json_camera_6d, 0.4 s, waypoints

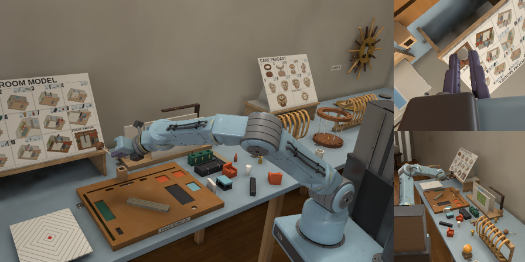R -267 83 1129, -84 37 40, -51 -26 -82, 12. Base. Camera 702, 7 -91 -40
{"arm": {"position": [-0.267, 0.083, 1.129], "rotation": [0.194, 0.892, -0.408, -0.509, -0.264, -0.819], "gripper": 0.012}, "base": [0.000, 0.000, 0.000]}

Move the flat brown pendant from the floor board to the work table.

{"arm": {"position": [-0.163, 0.072, 1.172], "rotation": [-0.184, 0.706, -0.684, -0.536, -0.655, -0.532], "gripper": 0.000}, "base": [0.000, 0.000, 0.000]}
